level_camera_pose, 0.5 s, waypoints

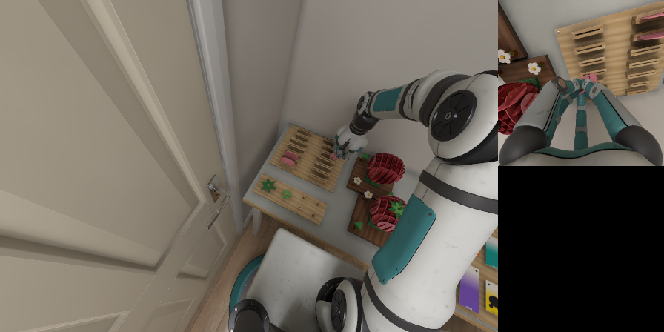R 359 693 454, -1 100 0, 9 0 100, 10, tips 0 -11 147, 8 -2 150, 7 12 147, -8 12 146, -9 -2 148. Base. Camera 831, 0 87 50, 100 0 0
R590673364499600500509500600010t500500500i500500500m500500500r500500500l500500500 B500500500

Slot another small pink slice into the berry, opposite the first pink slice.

R599665360499600500471500596000t500504498i493504496m497494497r502496498l506503496
